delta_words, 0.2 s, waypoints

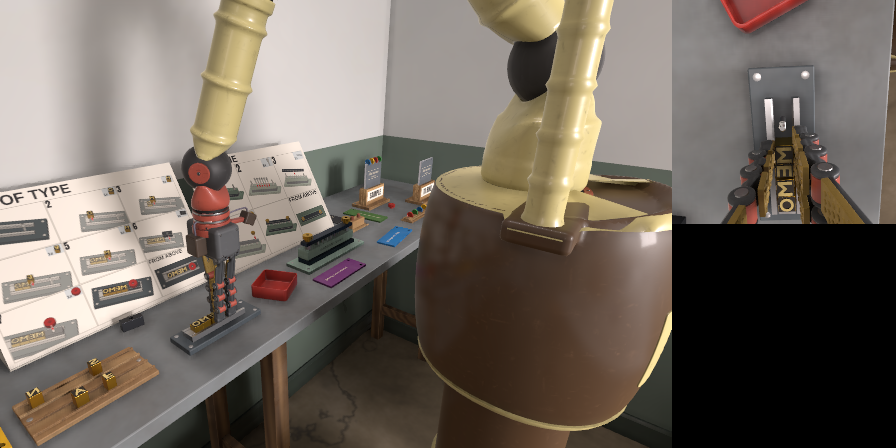R -221 436 668, -1 100 1, 79 1 -61, 16. Base. Camera 1332, 1 36 93, 100 -2 0

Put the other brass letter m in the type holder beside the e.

R left 2 down 2 near 2 tipaway 0 close 6 B500500500
